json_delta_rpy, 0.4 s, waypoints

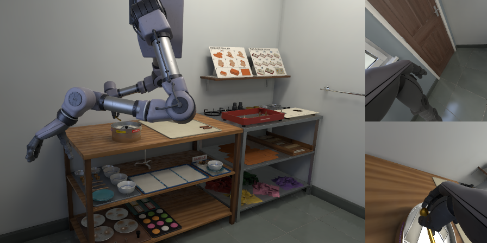R 283 -608 149, 0 -2 -100, -21 -98 2, 21, tips 16 30 124, 22 65 126, 5 66 125, -12 43 57, -28 40 52. L 353 346 231, 0 0 -100, -100 0 0, 96, tips 15 12 123, 26 -105 124, 5 -106 125, -16 -106 122, -40 -102 103. Base. Camera 7 1307 593, -8 -97 -24, -100 8 3

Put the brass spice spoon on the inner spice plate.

{"right": {"position": {"x": -10.7, "y": -9.0, "z": -5.9}, "rotation": {"roll": -0.2, "pitch": 0.2, "yaw": -16.0}, "grip": 0.06, "thumb": {"thumb_x": 0.6, "thumb_y": 6.0, "thumb_z": -1.3}, "index": {"index_x": 0.0, "index_y": -2.9, "index_z": -0.7}, "middle": {"middle_x": 0.0, "middle_y": -4.8, "middle_z": -2.2}, "ring": {"ring_x": 0.0, "ring_y": 0.0, "ring_z": 0.1}, "little": {"little_x": 0.3, "little_y": -0.1, "little_z": 0.0}}, "left": {"position": {"x": 0.3, "y": 0.1, "z": 0.7}}, "base": {"forward": 0.1, "left": 0.7, "turn_left": 0.1}}
